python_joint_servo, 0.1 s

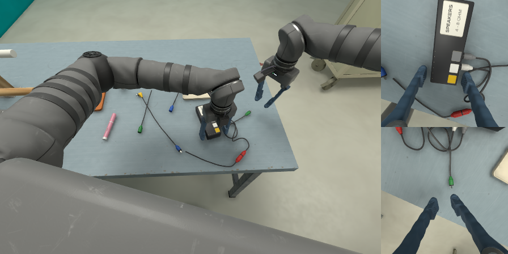R joints 94 28 -108 85 -111 89 -116, 584 -140 95, 0 0 -100, 57 82 0, 28. L joints 71 21 -90 105 -144 108 81, 437 18 27, 1 1 -100, 51 -86 -1, 78. Camera 87 17 612, 51 13 -85, 25 -97 0
right.servo_j([1.646, 0.489, -1.887, 1.482, -1.931, 1.546, -2.016])
right.gripper.move(0.028)
left.servo_j([1.231, 0.364, -1.570, 1.830, -2.517, 1.879, 1.409])
left.gripper.move(0.078)

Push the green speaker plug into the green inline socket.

right.servo_j([1.637, 0.479, -1.887, 1.485, -1.936, 1.539, -1.999])
left.servo_j([1.292, 0.408, -1.548, 1.896, -2.472, 1.924, 1.383])
left.gripper.move(0.038)
